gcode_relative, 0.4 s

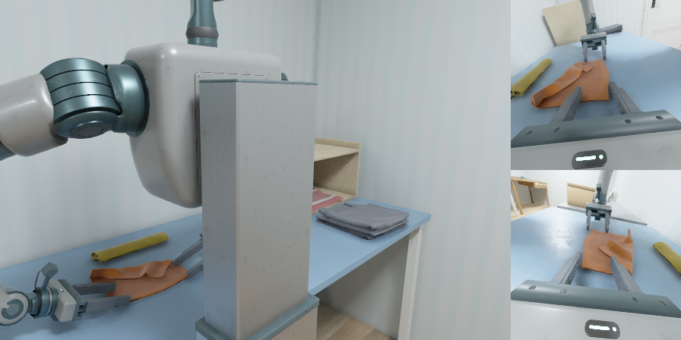R 315 -110 22, 3 95 -31, 100 -2 4, 70. L 317 102 22, 3 -95 -31, -100 -2 -4, 70. Base. Camera -556 467 563, 68 -70 -22, -71 -70 1

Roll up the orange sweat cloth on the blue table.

T1 G91 G1 X-0.3 Y0.0 Z-2.1
T2 G91 G1 X-0.5 Y0.3 Z-1.5
